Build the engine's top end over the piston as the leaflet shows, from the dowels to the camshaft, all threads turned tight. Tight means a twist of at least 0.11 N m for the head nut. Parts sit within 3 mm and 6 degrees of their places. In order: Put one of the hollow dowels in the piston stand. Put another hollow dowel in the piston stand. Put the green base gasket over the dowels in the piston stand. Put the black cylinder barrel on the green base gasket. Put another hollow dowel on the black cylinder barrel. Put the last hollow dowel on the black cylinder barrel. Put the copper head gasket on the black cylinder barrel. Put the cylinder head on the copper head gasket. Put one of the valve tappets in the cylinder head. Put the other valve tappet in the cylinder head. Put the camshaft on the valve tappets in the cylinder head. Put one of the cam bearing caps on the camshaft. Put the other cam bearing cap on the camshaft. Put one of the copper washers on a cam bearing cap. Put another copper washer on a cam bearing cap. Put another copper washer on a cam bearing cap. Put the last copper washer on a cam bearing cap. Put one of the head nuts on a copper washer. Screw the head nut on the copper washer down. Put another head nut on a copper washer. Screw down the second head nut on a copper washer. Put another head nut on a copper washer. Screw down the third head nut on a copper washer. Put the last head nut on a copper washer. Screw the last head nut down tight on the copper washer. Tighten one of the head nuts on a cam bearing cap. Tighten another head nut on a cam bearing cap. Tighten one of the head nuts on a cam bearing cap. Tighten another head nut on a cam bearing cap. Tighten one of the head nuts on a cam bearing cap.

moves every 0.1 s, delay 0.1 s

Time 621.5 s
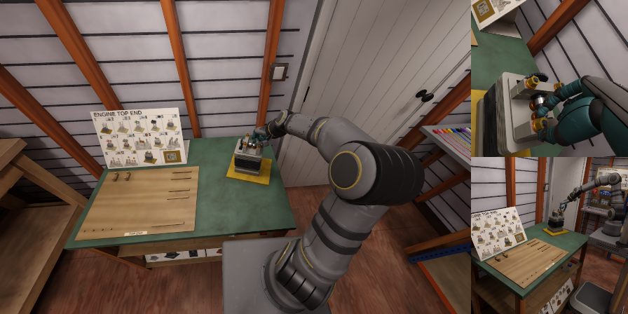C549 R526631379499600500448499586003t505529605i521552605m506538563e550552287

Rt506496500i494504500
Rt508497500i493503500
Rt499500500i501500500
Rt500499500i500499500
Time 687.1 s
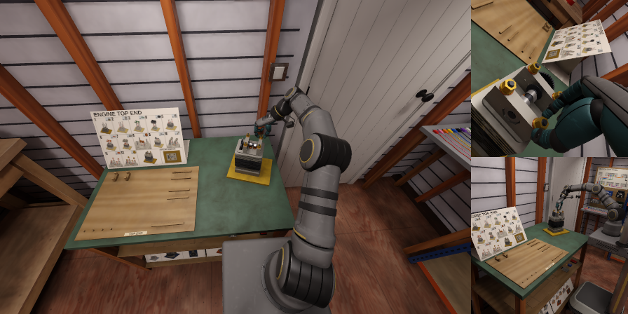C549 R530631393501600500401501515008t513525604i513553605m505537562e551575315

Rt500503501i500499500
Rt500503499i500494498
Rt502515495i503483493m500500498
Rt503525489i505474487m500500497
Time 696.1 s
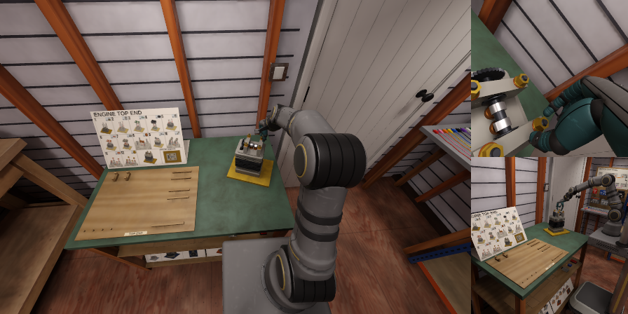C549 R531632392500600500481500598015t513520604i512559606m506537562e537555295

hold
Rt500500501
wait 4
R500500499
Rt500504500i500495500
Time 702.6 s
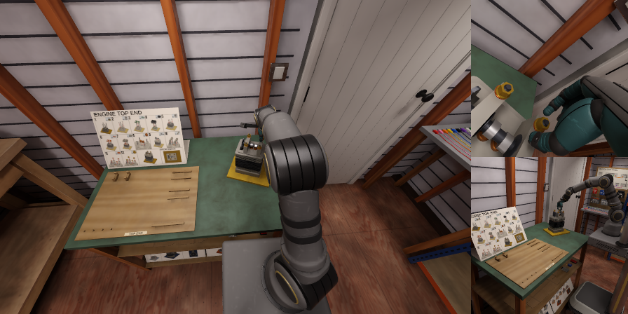C549 R531632392501600499529501596015t513520604i513559605m505536562e524556294

R501500500500469500500t499500501
R501500500500470501500
R500500501501475500500
R500500501501481501500t499500500
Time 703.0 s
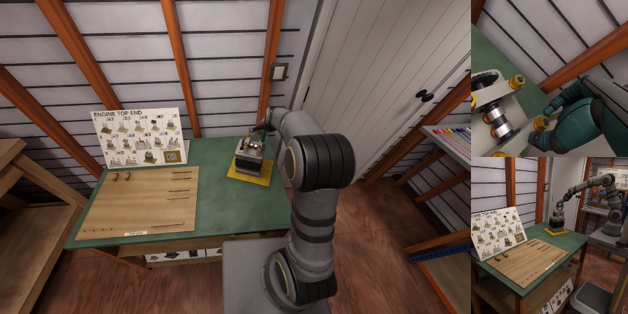C549 R531632392501600499494501600015t513520605i513559605m505536562e533555294

R500500501500489500500
hold
Rt499500500
hold
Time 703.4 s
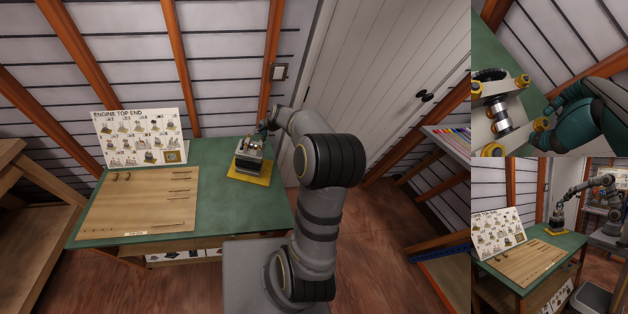C549 R531632392501600499481501598015t513520605i513559605m505536562e537555295

R501500500
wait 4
Rt500506500i499496500
hold
Rt500506500i499496500
Rt500506500i500495500
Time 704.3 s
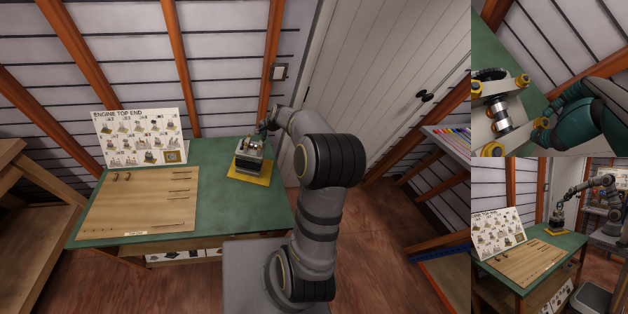C549 R531632392501600499481501598009t513524605i512556605m505536562e537555295

Rt500506500i500495500
Rt500506499i500495500
Rt500501499i500495500
Rt501507498i501495499
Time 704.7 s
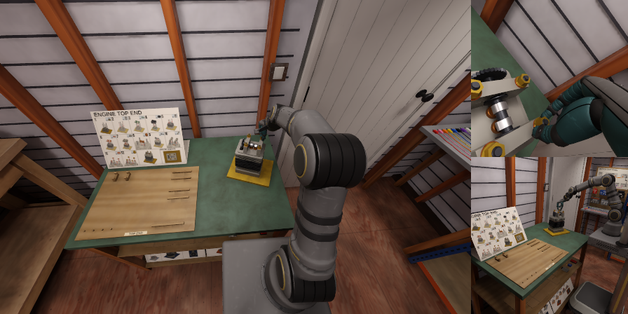C549 R531632392501600499481501598003t512528605i513552606m505537562e537555295

Rt501509497i501493497m500500499
Rt501511497i501493497m500500498
R501500500501503501500t501511497i501492497
R501500501501508501500t501512497m500500497
R502500501501514501500t501512496i501490497
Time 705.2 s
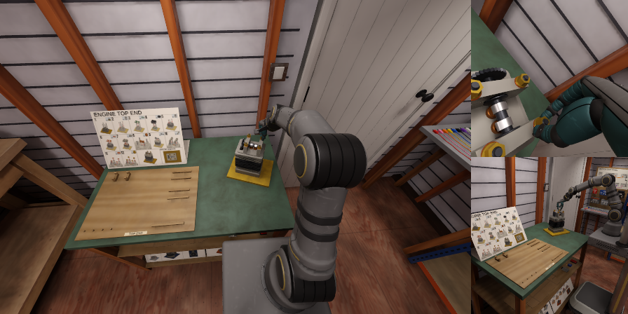C549 R531632392500600500483500599002t513529605i513550605m505537561e537555295

R502501501500517501500t502513496i502489497m500500498
R502501501500517500500t502515495i502488496
R502501500500517500500
R502501500500517500500t503517494i502486495m500500499
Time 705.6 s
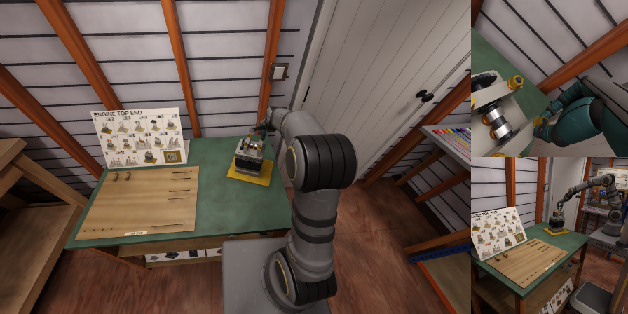C549 R532628390500600500501500600001t511530605i514550605m505537558e536551292

R503501500500518500500
R503501500500515500500t505519493i502484494m500500498
hold
Rt507521492i503483493
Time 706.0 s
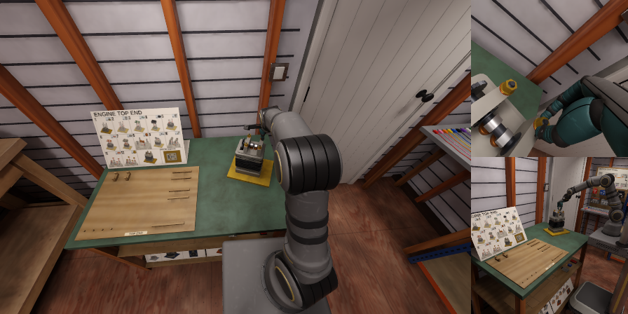C549 R532628390499600500520500598001t509530604i513550605m505537557e531552291

Rt508522491i504482492m500500499
hold
Rt508524490i501480491m500500499
Rt506524489i495480489
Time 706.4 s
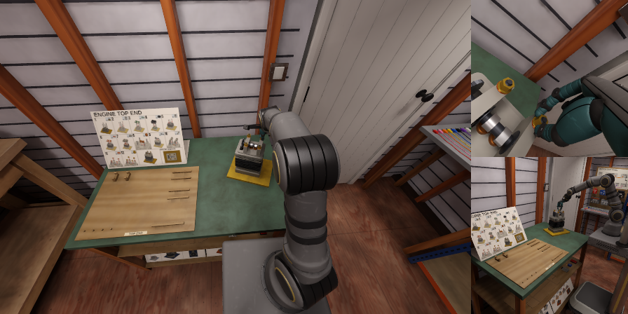C549 R531632392499600500523500597000t512531604i524547605m505537556e528555293

Rt507525489i496478489m500500499
Rt509526488i501478489
Rt510527487
Rt510528486i504478489m500501499
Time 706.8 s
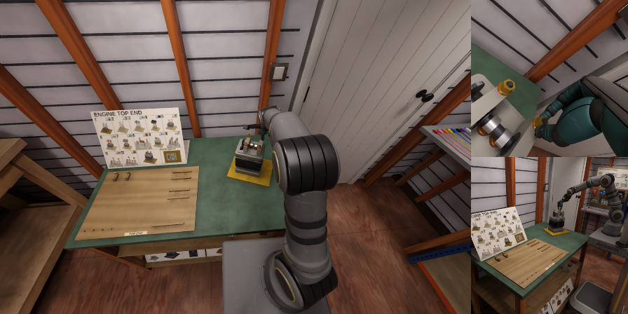C549 R532628390499600501522499598000t510531604i514548605m505537555e530552291

Rt510529485i504477488
Rt510530484
Rt511531484i505476487m500500499
R502501500499503500500
R501501500499508500500
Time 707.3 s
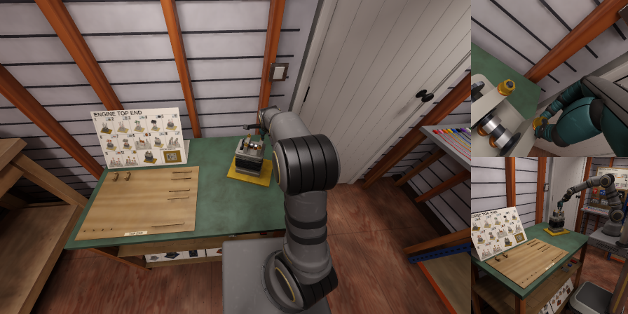C549 R532628390499600501522499598000t510530605i514548605m505538554e530552291

R501501500500513500500
R501501500500515500500
R502501500500516500500
R502501499499516500500t514532483m500500499
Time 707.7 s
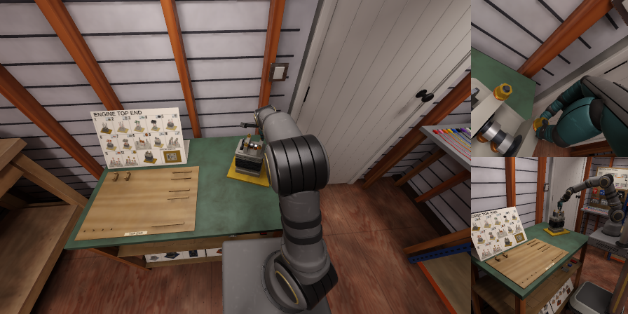C549 R532628390499600501535500594000t508530604i514548605m505538553e526553291

R502501499499513500500
hold
R502501499500504499500
Rt517532483
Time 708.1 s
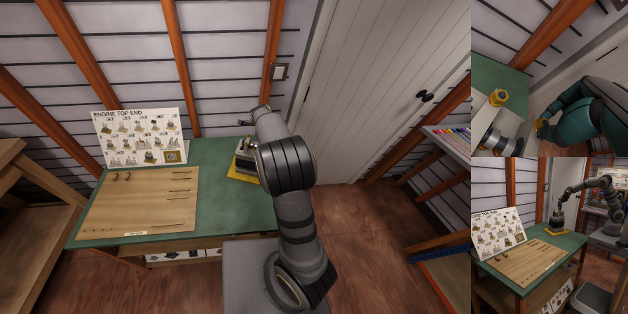C549 R532628390499600501547500588000t507531604i514548605m506538552e523554291

hold
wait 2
Rt518532482
hold
hold
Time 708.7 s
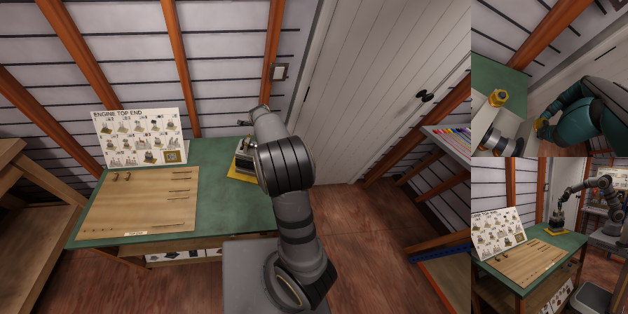C549 R532628390500600501547499588000t507531604i514548605m506538552e522554291

Rt510518494i502487495
Rt499500500i500499500
Rt499499500i500501500
Rt499499500
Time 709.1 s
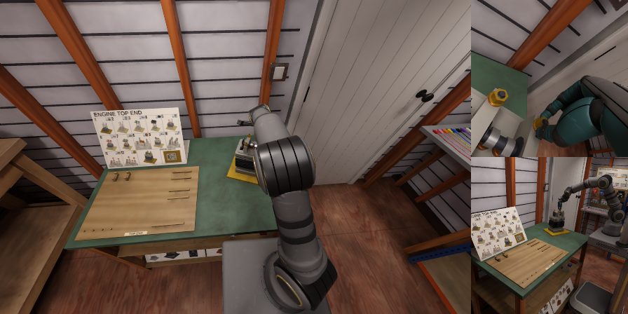C549 R532628390500600501547499588001t508530605i514550605m506538552e522554292

Rt500498499i500501499
Rt500497499i500501499
Rt502489500i500508500m500499504
Rt504488500i499510500m500500505
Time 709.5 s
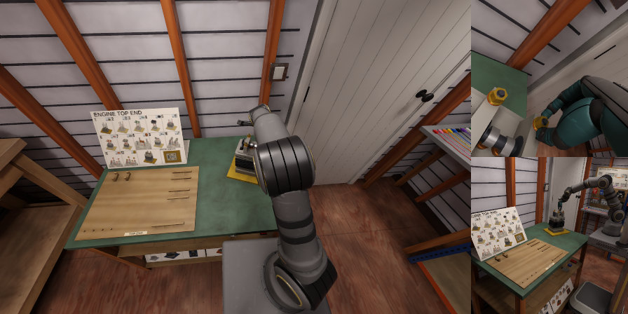C549 R531632392500600500549499587005t508528604i514552605m506538552e520557294

Rt505489500i499507500m500500506
Rt505493500i499501500m500500505
Rt504496500i500498500m500500504
Rt503499501m500499503
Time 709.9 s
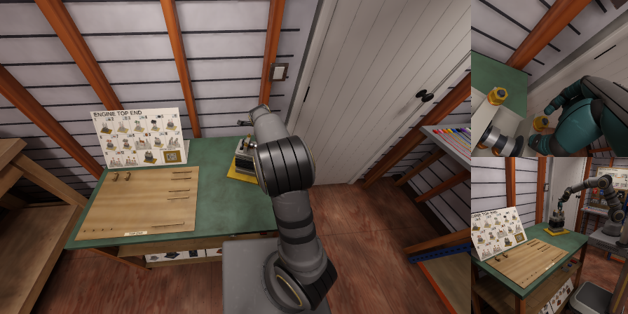C549 R531632392500600500549499587020t512516604i513561605m506537559e520557294

Rt501502501m500500502
Rt499504500
Rt499505500
Rt499505500
Rt499504500
hold
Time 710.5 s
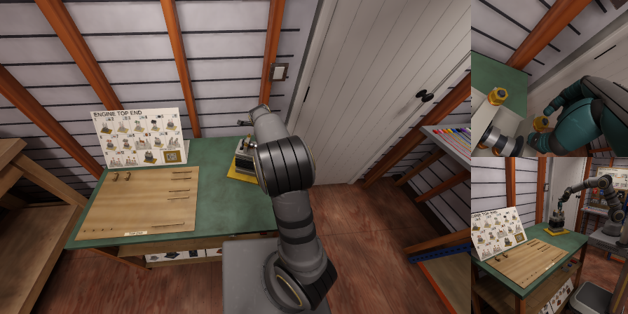C549 R531632392500600500549500587016t514519605i513559605m506537562e520557294

hold
Rt499502500
hold
hold
Rt499501500
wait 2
R501491500t499500499
R500483501500499500500
R496480502500494500500t500499500
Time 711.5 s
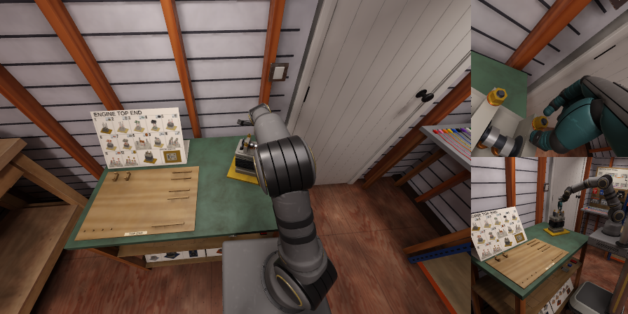C549 R531630392500600500549500587014t512521604i513559605m506537562e520557294

R491484503500488501500
R484490506500480500500
R478494508500473500500
R474497509499469500500
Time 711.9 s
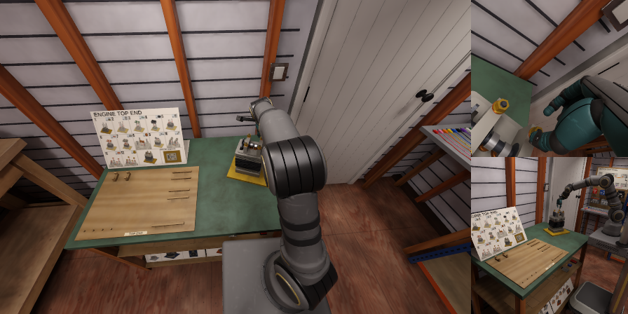C549 R527625393500600500534500594015t512520604i513559605m506537562e523555292

R473499509499468500500
R477501508500473501500
R483505506500479501500
R491510504500487500500
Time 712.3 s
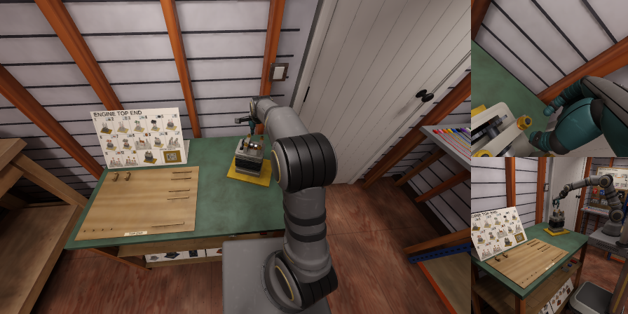C549 R518625396500600499499501600015t512520604i513559605m506537562e528556295

R496514502500494500500
R500515500
R501514500
R501509500
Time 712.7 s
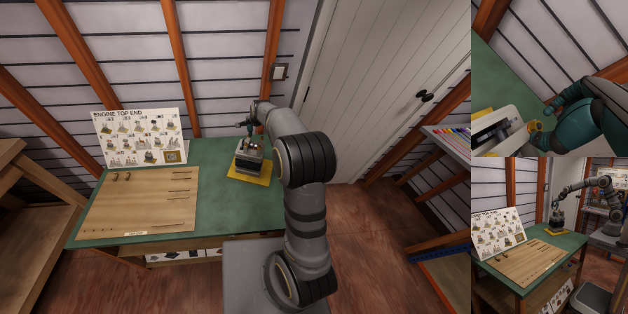C549 R517630397500600500491500600015t512520604i513559605m506537562e529557297

hold
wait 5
R501499499
R501499498t501503500i500499500
Rt501505500i500497500
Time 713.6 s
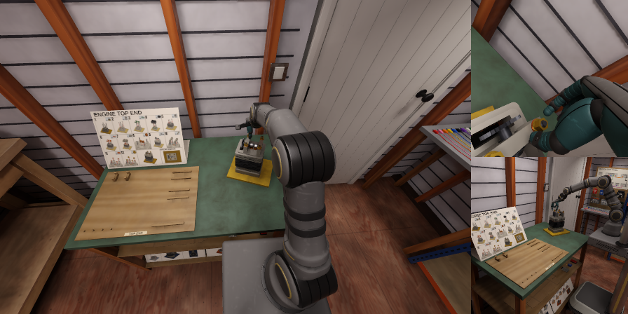C549 R517631397500600500491500600015t512520604i513559605m506537562e529557298

R501499499t500505500
Rt500504500i500497500
Rt500504500i500497500
Rt500504500i500497500
